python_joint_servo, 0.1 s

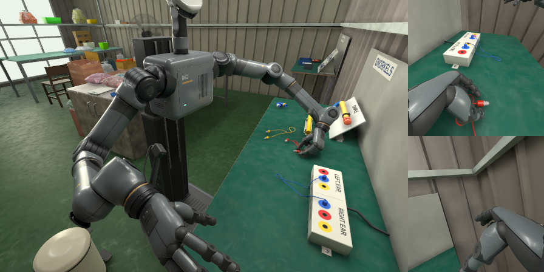R joints -14 45 31 103 -102 35 -154, 556 -455 243, 69 50 -52, 70 -64 32, 96, tips 17 -13 122, 29 106 123, 6 107 125, -18 107 121. L joints 64 59 -103 48 -19 72 116, 551 290 14, -55 -25 -79, -60 78 17, 13, tips 16 -26 124, 25 -66 125, 6 -44 74, -13 -41 66. Torso joints 631. Base. Camera 651 -610 559, -53 67 -51, 79 62 0
right.servo_j([-0.246, 0.789, 0.540, 1.797, -1.775, 0.610, -2.695])
right.gripper.move(0.096)
right.move_thumb(0.017, -0.013, 0.122)
right.move_index(0.029, 0.106, 0.123)
right.move_middle(0.006, 0.107, 0.125)
right.move_ring(-0.018, 0.107, 0.121)
left.servo_j([1.115, 1.029, -1.806, 0.837, -0.327, 1.252, 2.024])
left.gripper.move(0.013)
left.move_thumb(0.016, -0.026, 0.124)
left.move_index(0.025, -0.066, 0.125)
left.move_middle(0.006, -0.044, 0.074)
left.move_ring(-0.013, -0.041, 0.066)
torso.move(0.631)
base.move(0.000, 0.000, 0.000)

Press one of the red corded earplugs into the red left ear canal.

right.servo_j([-0.245, 0.790, 0.539, 1.796, -1.777, 0.610, -2.693])
left.servo_j([1.114, 1.027, -1.808, 0.832, -0.328, 1.252, 2.023])
left.move_index(0.025, -0.067, 0.126)
left.move_middle(0.006, -0.044, 0.075)
